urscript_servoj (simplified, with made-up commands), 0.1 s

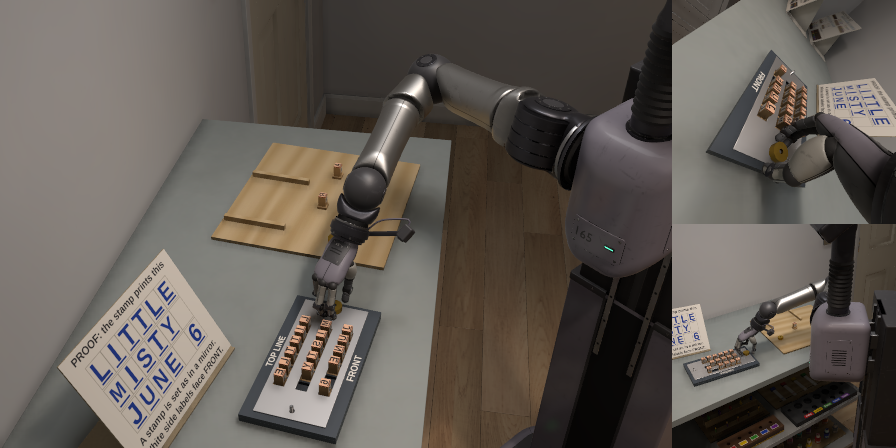R joints 104 103 58 130 -117 -43 21, 385 -288 35, -1 0 -100, 97 25 -1, 32, tips 13 17 105, 20 62 105, 5 62 105, -8 34 55. Torso joints 792. Base. Camera 1001 448 935, -51 -61 -61, -77 64 0
servoj([1.8162, 1.7998, 1.0103, 2.2649, -2.0381, -0.7573, 0.3678])
rq_move(153)
set_thumb([0.013, 0.017, 0.105])
set_index([0.020, 0.062, 0.105])
set_middle([0.005, 0.062, 0.105])
set_ring([-0.008, 0.034, 0.055])
set_torso([0.792])
set_base([0.000, 0.000, 0.0000])

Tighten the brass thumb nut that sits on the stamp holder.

servoj([1.8126, 1.7575, 1.0387, 2.1017, -1.4875, -0.7404, -0.4552])
set_ring([-0.008, 0.034, 0.056])
set_base([0.000, 0.000, -0.0001])
